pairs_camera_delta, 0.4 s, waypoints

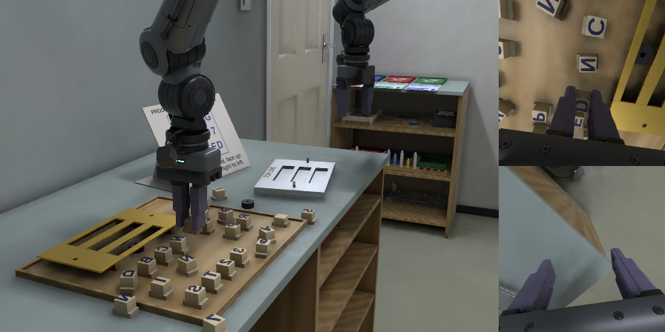R 288 -153 1488, 1 96 28, 87 -14 46, 74. L -97 89 897, 0 96 28, -90 -12 41, 20. Base. Camera 382, -1 -96 -28

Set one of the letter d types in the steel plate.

R: position x=+0 y=+0 z=+0 | L: position x=+31 y=-56 z=+54 rotation rx=+0.6 ry=-1.5 rz=+0.3 grip=-10 | base forward=+0 left=+0 turn_left=+0.0
